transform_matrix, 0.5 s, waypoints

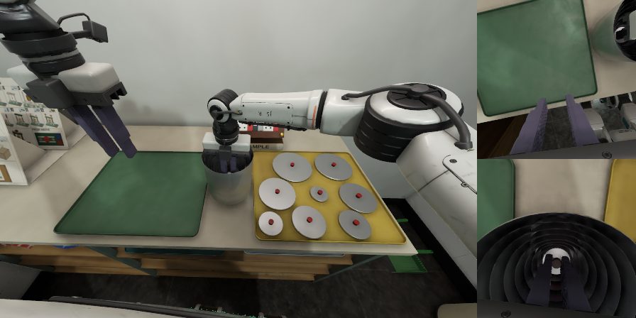R 489 73 68, 0 0 -100, 0 -100 0, 14. L 380 290 268, 0 0 -100, 0 -100 0, 32. Base. Head 6 46. Camera 150 8 506, 69 7 -72, 10 -100 0
right matrix: 1.000 0.001 0.004 0.489 0.001 -1.000 -0.002 0.073 0.004 0.002 -1.000 0.068; gripper: 0.014
left matrix: 1.000 0.004 0.004 0.380 0.004 -1.000 0.001 0.290 0.004 -0.001 -1.000 0.268; gripper: 0.032
base: 0.000 0.000 0.000
head: 0.098 0.804

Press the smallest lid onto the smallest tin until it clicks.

right matrix: 1.000 -0.001 0.001 0.490 -0.001 -1.000 0.001 0.071 0.001 -0.001 -1.000 0.048; gripper: 0.000
left matrix: 1.000 0.003 0.003 0.380 0.003 -1.000 0.000 0.290 0.003 0.000 -1.000 0.269
head: 0.100 0.803
